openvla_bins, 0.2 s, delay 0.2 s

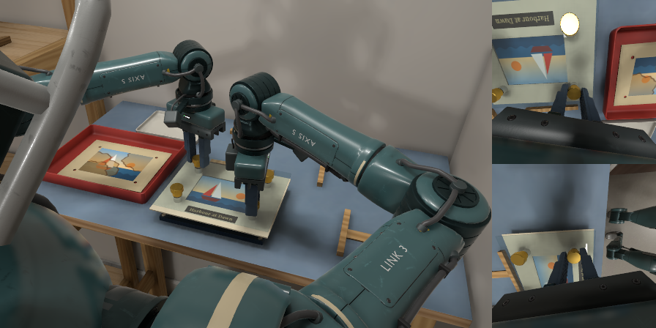R 12 70 736, -1 82 57, -15 56 -81, 24. L -99 -12 851, -2 83 56, -83 -33 46, 24. Base. Camera 546, 2 -82 -57

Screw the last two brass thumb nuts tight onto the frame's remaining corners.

128 128 128 128 128 128 90 128 128 128 128 127 128 89 128 128 128
